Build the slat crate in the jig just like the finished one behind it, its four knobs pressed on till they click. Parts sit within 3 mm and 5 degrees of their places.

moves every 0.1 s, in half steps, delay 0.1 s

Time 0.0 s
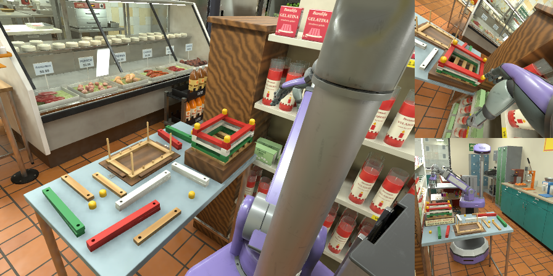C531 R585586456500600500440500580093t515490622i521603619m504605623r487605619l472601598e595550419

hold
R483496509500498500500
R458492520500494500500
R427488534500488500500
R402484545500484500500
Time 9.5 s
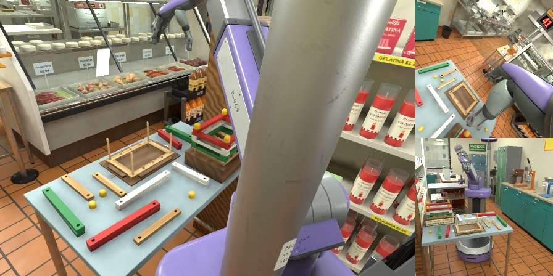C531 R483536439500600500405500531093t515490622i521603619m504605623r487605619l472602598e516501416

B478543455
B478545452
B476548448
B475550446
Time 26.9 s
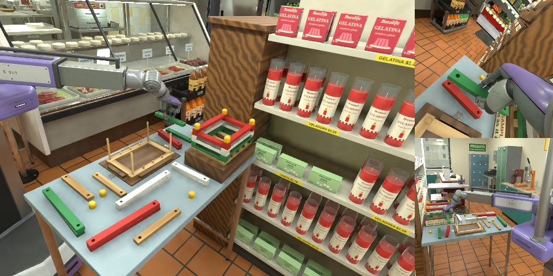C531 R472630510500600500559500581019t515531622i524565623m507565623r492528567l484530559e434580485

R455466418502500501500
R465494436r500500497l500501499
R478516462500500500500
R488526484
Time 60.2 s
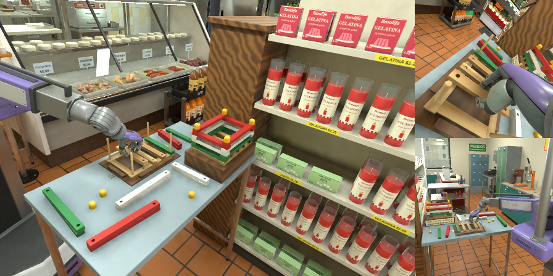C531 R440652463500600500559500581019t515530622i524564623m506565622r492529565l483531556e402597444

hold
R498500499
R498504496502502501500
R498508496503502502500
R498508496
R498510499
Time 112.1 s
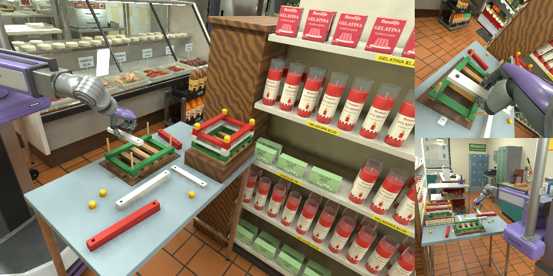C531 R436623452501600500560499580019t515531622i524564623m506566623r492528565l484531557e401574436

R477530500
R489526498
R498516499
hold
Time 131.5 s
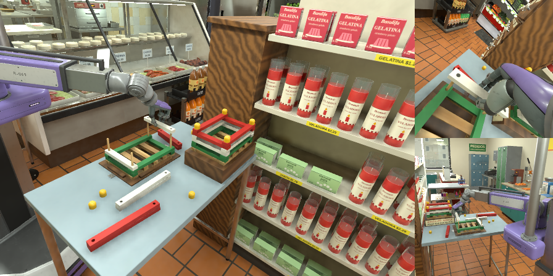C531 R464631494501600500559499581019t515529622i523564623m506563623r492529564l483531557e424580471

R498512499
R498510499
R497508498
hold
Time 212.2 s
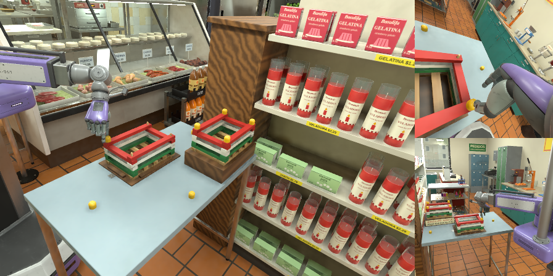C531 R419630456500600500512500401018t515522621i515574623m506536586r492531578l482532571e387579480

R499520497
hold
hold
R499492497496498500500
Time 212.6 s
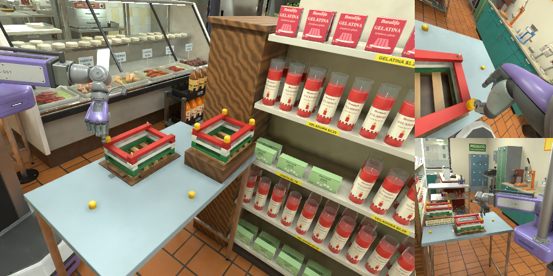C531 R419630456501600502512502401018t515522621i515574623m506536587r492531578l482532571e386579480

R501466491496494500500
R504454461496480500500t499500501
R506460425497468501500
R506496397500460500500
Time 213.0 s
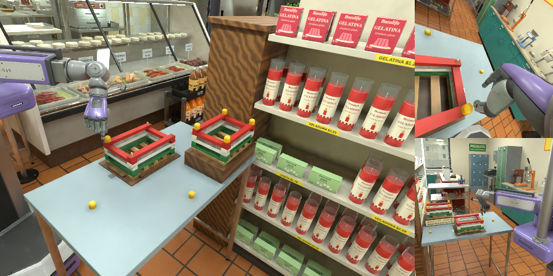C531 R419625452500600501520500402018t515522622i515574623m506536587r492531578l482532571e385575478

R507530388500458500500
R507556388498458499500t500500499
R507564391498458499500
R509568392499456497500
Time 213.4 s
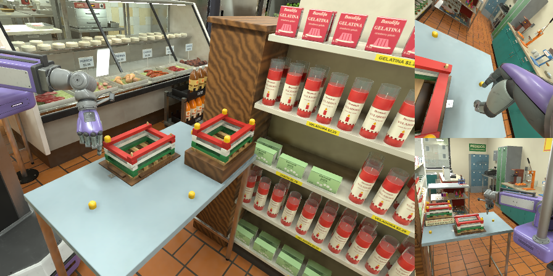C531 R421630431499600501546501411018t515522622i515574623m506536587r492531578l482532571e381578460

R509568392499456497500
R507568396499458497500
R506564402499462497500
R505554415499466497500
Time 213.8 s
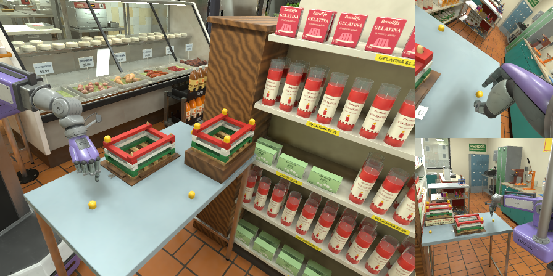C531 R423643412500600501568501427018t515522622i515574623m506536587r492531578l482532571e378588440

R504540433498474499500
R502524460498484499500
hold
hold
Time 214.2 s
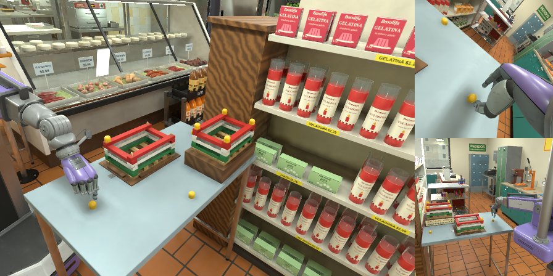C531 R424651400500600500579500439018t515522622i515574623m506536587r492531578l482532571e378595426

hold
hold
hold
R497500501
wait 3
R497518501
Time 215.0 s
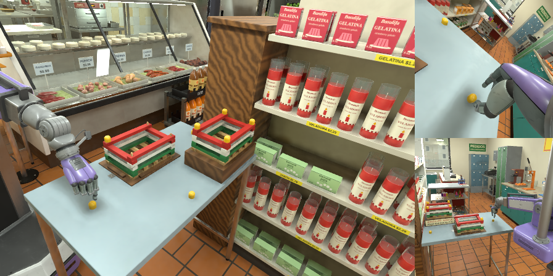C531 R424651401500600500579500439018t515522622i515574623m506536587r492531578l482532571e377596426

R497538501
R498548499
R498546499
R498538499
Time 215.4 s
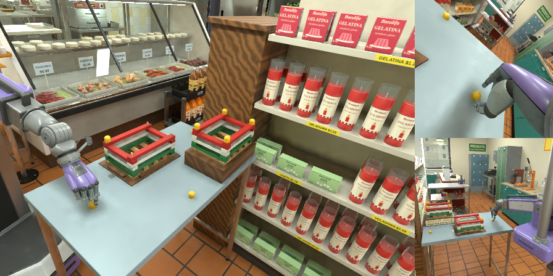C531 R424658401500600500579500439018t515522622i515574623m506536587r492531578l482532571e377601426

R498530499
R498516499
hold
R497500501502500501500
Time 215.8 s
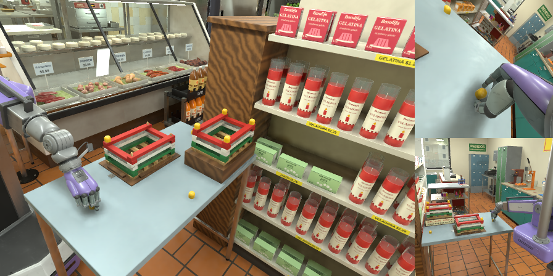C531 R424663401500600500579500439018t515522622i515574623m506536587r492531578l482532571e378606425

hold
R500498500
hold
hold
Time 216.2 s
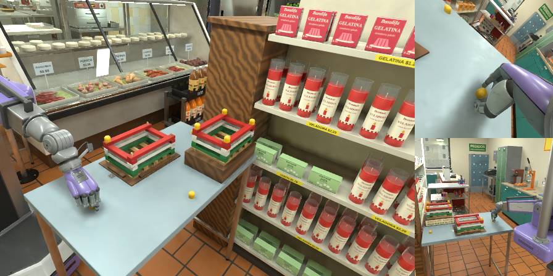C531 R424663401500600501579501439018t515522622i515574623m506536587r492531578l482532571e378606425

Rt500501500
Rt500504500i500497500
hold
Rt500504500i500497500
Rt500503500i500497500
Rt500503500
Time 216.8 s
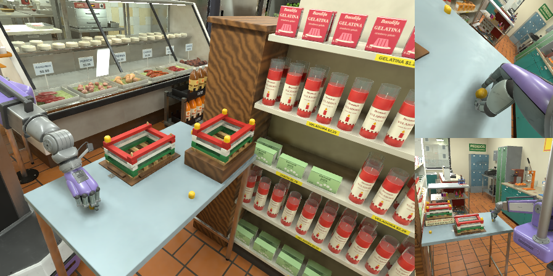C531 R424663401500600501579501439012t515526622i515571623m506536587r492531578l482532571e378606425

Rt500503500i500497500
Rt500503500i500497500
Rt500503501i500496500
Rt500504500i501496499
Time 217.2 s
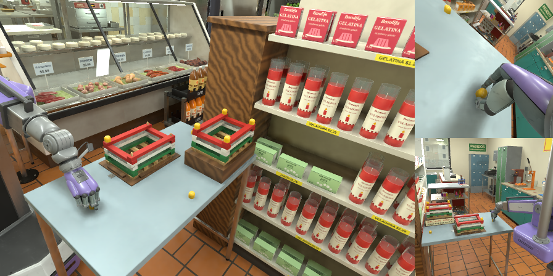C531 R424663401500600501579501439007t515529622i515567623m506536587r492531578l482532571e378606425

Rt500501500i500499500
Rt501506497i501494499m500499499r500500498l501500499
Rt501512496i501488498m500498496r500499496l501499496
Rt501514495i502484497m500498496l502499496
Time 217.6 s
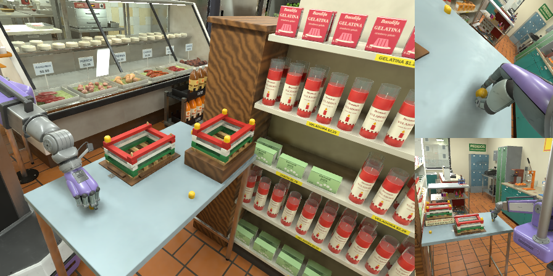C531 R424663401500600501579501439005t515531622i515566623m506536586r492531578l482532570e378606425

R498494499m500498496r500499496l502499496
R497472501t501515495i502485497m500498496r500499496l502499496
R501446505t502516495i502487497m500498496r500499496l501499496
R514422524m500499496r500499496l501499496
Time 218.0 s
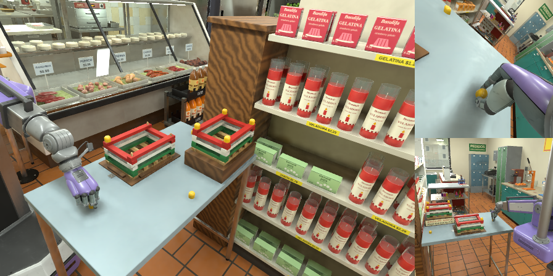C531 R424661401500600501579501439002t515530622i516563622m506533581r492530574l484531565e378604425

R527412546m500499496r500499496l500500497
R537412563m500499496r500499496l500500497
R543420573m500499496r500499496
R547426578m500500496r500499496l500501498
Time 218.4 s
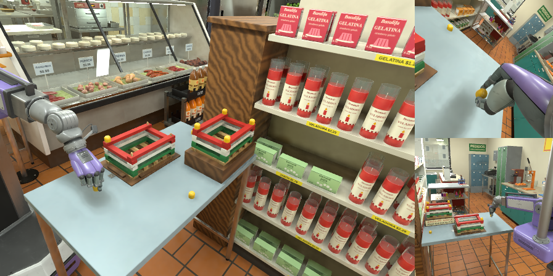C531 R428646408500600500579500439002t515530622i516563622m507532576r492528569l484530560e381592432

R550430582498500499500
R550434585
R550436585m500500497r500501498l500500499
R549446584
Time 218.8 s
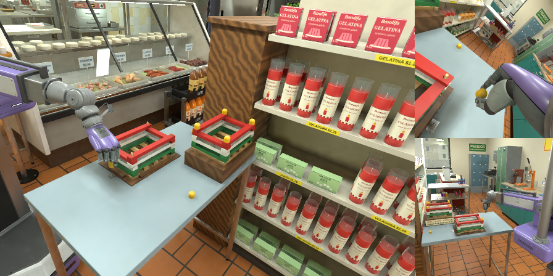C531 R438633423500600499579500438002t515530622i516563622m507532573r492528566l483531558e389581444

R544458576
R534484557m500501499r499501498
R523508536
R509524517
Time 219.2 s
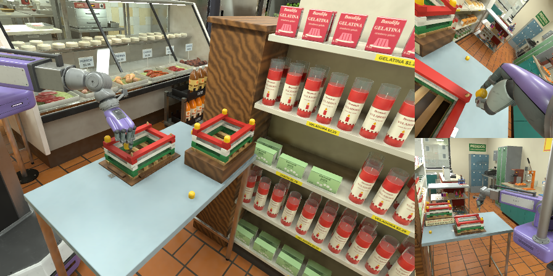C531 R446625438500600499579499438002t515530622i516563622m507532570r492529565l483531557e397575456

R501526505
R497516501
R498506499
hold
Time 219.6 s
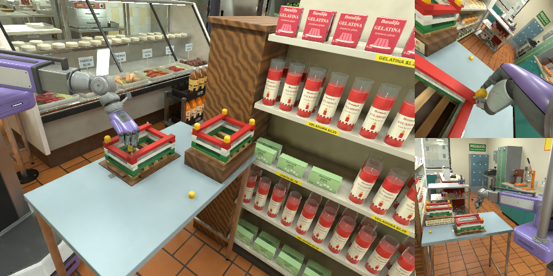C531 R448629441500600499579500438002t515530622i516563622m507533570r492529564l483531556e399578458

hold
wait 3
R498496496
hold
hold
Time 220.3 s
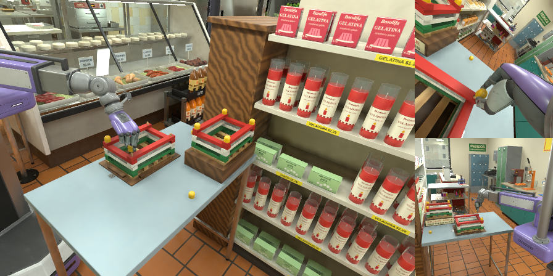C531 R448629440500600499579500439002t515530622i516563622m507533570r492529564l483531556e399579458

hold
R498500499
R498504499
R498508499
R497510498
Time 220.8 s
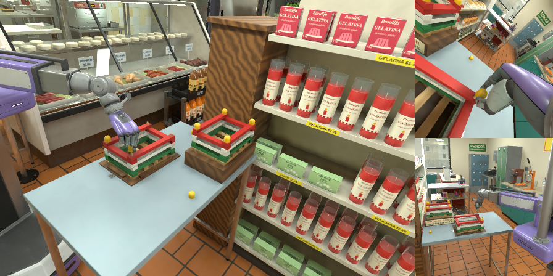C531 R448630440500600499579500439002t515530622i516563622m507533570r492529564l483531556e399579458

R497510498
R497508498t503517494i502488497
R498508499
R498508499
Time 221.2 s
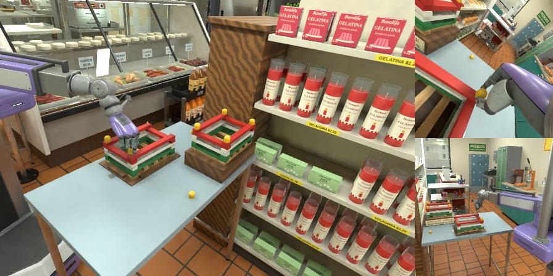C531 R448632440500600500579500439002t516530622i516563622m507533570r492529564l483531556e398581458

R498508499
R498508499
R498508499
hold
